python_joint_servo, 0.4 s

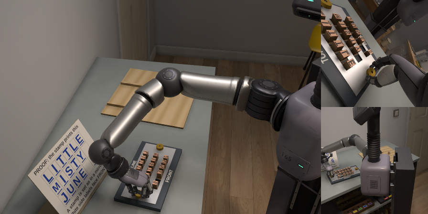R joints 98 61 61 76 -50 -91 -128, 429 -301 36, 1 0 -100, -71 71 -1, 19, tips 12 25 104, 20 57 105, 5 56 105, -8 34 52. Torso joints 790. Base. Camera 857 315 935, -51 -61 -61, -77 64 0
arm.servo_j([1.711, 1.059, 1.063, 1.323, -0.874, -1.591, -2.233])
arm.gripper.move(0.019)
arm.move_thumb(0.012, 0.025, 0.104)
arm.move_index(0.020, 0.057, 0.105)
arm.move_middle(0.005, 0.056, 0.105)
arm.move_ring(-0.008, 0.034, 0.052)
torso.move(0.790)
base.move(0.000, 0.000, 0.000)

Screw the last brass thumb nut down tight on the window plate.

arm.servo_j([1.830, 1.414, 0.997, 1.647, -0.884, -1.049, -1.405])
arm.gripper.move(0.005)
arm.move_thumb(0.014, 0.036, 0.101)
arm.move_index(0.019, 0.049, 0.103)
arm.move_middle(0.005, 0.048, 0.102)
arm.move_ring(-0.008, 0.034, 0.050)
